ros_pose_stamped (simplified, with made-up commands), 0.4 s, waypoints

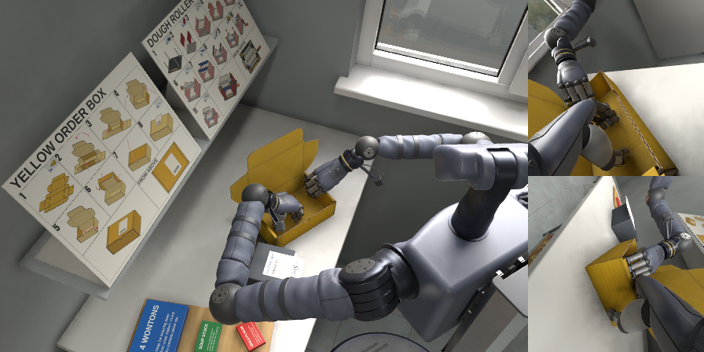R 539 4 23, 47 25 -85, -30 95 11, 4, tips 16 42 123, 22 61 125, 5 60 124, -12 58 121, -27 59 109. L 480 145 17, 5 -1 -100, -1 100 -1, 49, tips 15 -15 124, 21 -79 125, 4 -79 125, -13 -80 122, -28 -82 109. Base. Camera -261 660 1286, 56 -33 -76, -51 -86 0
right_pose: {position: {x: 0.5395, y: 0.0037, z: 0.0231}, orientation: {x: -0.134, y: 0.952, z: 0.094, w: 0.258}}
right_gripper: {position: 0.0037}
right_thumb: {thumb_x: 0.0164, thumb_y: 0.0416, thumb_z: 0.1227}
right_index: {index_x: 0.0219, index_y: 0.0609, index_z: 0.1251}
right_middle: {middle_x: 0.0047, middle_y: 0.0597, middle_z: 0.1241}
right_ring: {ring_x: -0.0122, ring_y: 0.0580, ring_z: 0.1212}
right_little: {little_x: -0.0271, little_y: 0.0588, little_z: 0.1094}
left_pose: {position: {x: 0.4803, y: 0.1453, z: 0.0173}, orientation: {x: -0.004, y: 1.000, z: -0.004, w: 0.027}}
left_gripper: {position: 0.0491}
left_thumb: {thumb_x: 0.0152, thumb_y: -0.0151, thumb_z: 0.1239}
left_index: {index_x: 0.0208, index_y: -0.0793, index_z: 0.1251}
left_middle: {middle_x: 0.0039, middle_y: -0.0791, middle_z: 0.1254}
left_ring: {ring_x: -0.0127, ring_y: -0.0798, ring_z: 0.1217}
left_little: {little_x: -0.0278, little_y: -0.0820, little_z: 0.1094}
base: {forward: 0.0000, left: 0.0000, turn_left: 0.000}

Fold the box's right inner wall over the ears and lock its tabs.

right_pose: {position: {x: 0.5417, y: 0.0061, z: 0.0237}, orientation: {x: -0.136, y: 0.952, z: 0.103, w: 0.256}}
right_gripper: {position: 0.0095}
right_thumb: {thumb_x: 0.0167, thumb_y: 0.0388, thumb_z: 0.1231}
right_index: {index_x: 0.0220, index_y: 0.0640, index_z: 0.1251}
right_middle: {middle_x: 0.0047, middle_y: 0.0628, middle_z: 0.1242}
right_ring: {ring_x: -0.0123, ring_y: 0.0611, ring_z: 0.1214}
right_little: {little_x: -0.0271, little_y: 0.0617, little_z: 0.1094}
left_pose: {position: {x: 0.4789, y: 0.1507, z: -0.0086}, orientation: {x: 0.000, y: 1.000, z: -0.003, w: 0.021}}
left_gripper: {position: 0.0505}
left_thumb: {thumb_x: 0.0138, thumb_y: -0.0124, thumb_z: 0.1245}
left_index: {index_x: 0.0214, index_y: -0.0779, index_z: 0.1256}
left_middle: {middle_x: 0.0039, middle_y: -0.0795, middle_z: 0.1254}
left_little: {little_x: -0.0278, little_y: -0.0822, little_z: 0.1094}
